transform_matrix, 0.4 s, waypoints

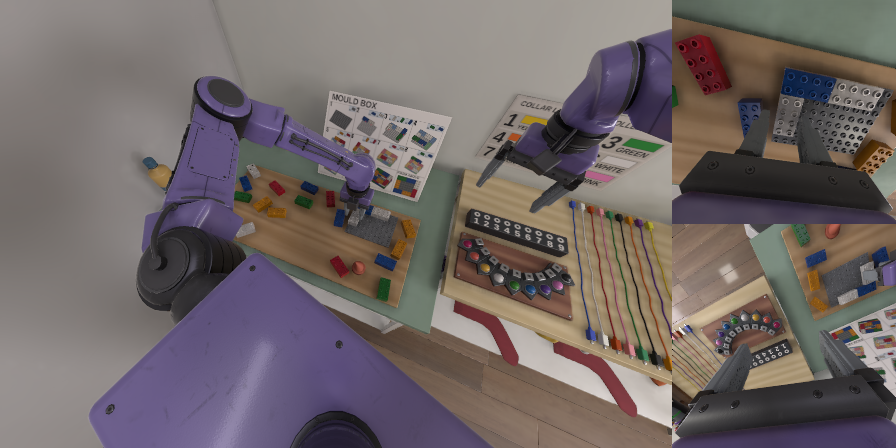R 538 -56 354, 0 0 -100, 0 100 0, 94. L 482 255 57, 0 0 -100, 27 -96 0, 41. Base. Head 38 59. Camera 104 41 703, 40 31 -86, 61 -79 0
right matrix: -1.000 0.001 -0.001 0.538 0.001 1.000 0.001 -0.056 0.001 0.001 -1.000 0.354; gripper: 0.094
left matrix: 0.963 0.271 -0.002 0.482 0.271 -0.963 0.002 0.255 -0.001 -0.002 -1.000 0.057; gripper: 0.041
base: 0.000 0.000 0.000
head: 0.662 1.033

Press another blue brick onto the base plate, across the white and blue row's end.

right matrix: -1.000 0.001 0.001 0.538 0.001 1.000 0.000 -0.056 -0.001 0.000 -1.000 0.355
left matrix: 0.916 0.400 0.002 0.436 0.400 -0.916 0.000 0.286 0.001 0.001 -1.000 0.064
